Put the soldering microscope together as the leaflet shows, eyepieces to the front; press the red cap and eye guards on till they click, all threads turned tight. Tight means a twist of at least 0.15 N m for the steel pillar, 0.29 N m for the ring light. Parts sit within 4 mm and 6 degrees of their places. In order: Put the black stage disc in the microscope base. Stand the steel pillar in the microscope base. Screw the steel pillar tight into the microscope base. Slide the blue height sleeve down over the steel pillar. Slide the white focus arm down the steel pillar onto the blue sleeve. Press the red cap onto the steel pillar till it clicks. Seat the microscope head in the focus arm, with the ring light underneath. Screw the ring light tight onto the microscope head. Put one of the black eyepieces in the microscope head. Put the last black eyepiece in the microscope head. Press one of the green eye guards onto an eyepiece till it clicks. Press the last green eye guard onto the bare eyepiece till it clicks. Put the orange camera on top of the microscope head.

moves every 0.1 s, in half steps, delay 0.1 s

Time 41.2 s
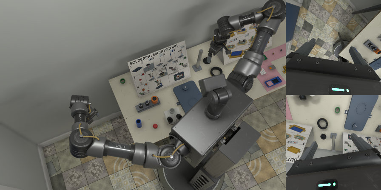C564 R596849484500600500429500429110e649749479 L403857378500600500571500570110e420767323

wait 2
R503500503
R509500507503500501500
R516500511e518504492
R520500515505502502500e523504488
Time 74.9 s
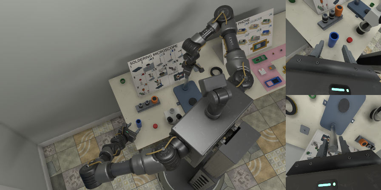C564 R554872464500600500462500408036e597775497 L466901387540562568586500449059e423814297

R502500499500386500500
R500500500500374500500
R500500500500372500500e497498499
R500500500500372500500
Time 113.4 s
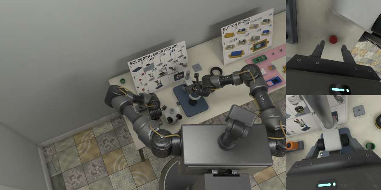C564 R558892455476578558592500539084e627800419 L499911393500600500549500413054e447808397

hold
R500498500500500500500
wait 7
R500500500500500500512 L500516500
L502534499
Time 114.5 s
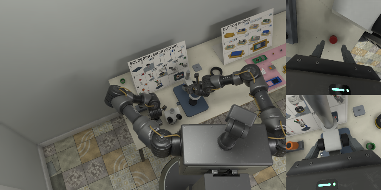C564 R558892455476578558592500539084e627800419 L499911393500600500549500413054e447808397

L502546499
L501546502
L500542500
L499534498
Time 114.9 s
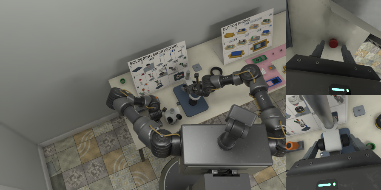C564 R558892455476578558592500539096e627800419 L499920393500600500549500413054e449813396

L500520500
L500508500
hold
L500500500500500500463
hold
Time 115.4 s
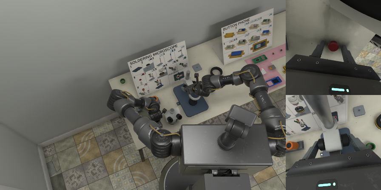C564 R558892455476578558592500539096e627800419 L499924393500600500549500413054e449817395

hold
hold
hold
hold
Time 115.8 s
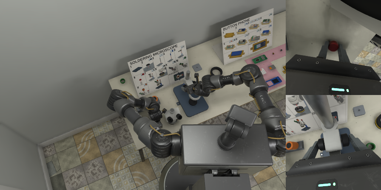C564 R558892455476578558592500539096e627800419 L499924393500600500549500413031e449816395

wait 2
R506482484497500499500 L502474499
R513462470 L503448501e491462510
R523442462 L504422505e493448514
R530434463503500501514 L505412507e496440517
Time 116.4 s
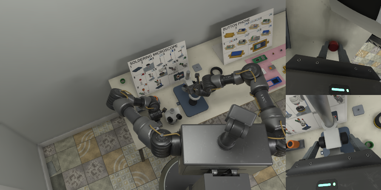C564 R559888452476579557592500539096e629798419 L499919394500600500549500413031e448813396

R547428488508502503500 L510394513500500500500e501422522
R568430521515504504500 L517382519
R594444555520508506500 L521378523
R610462576526510508500e616484491 L525378528498498501500
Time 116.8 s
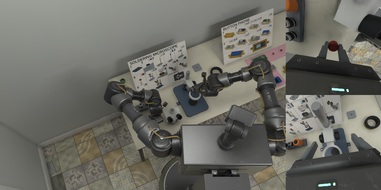C564 R568875450476575561593499538110e638788420 L501899396500600501549500413031e448799400

R617494584529510511500e625508482 L531380537
R616524585531508511500e631552469 L537382545500496500500
R608560577528508510500e619598459 L546394556
R600584570526508508500e590630452 L556408567498496501500
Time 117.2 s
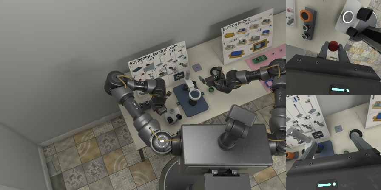C564 R589872465475561575595499532110e662790417 L506875403500600501551500414031e452780403

R587604560523506507500e557644447 L566426582498496501500
R576612554522504506500e531650441 L572442591500494500500e581432530
R566612546520504506500e500630450 L575462596500494500500e591446532
R556602539518502505500e482608458 L576476600502494499500e593470534
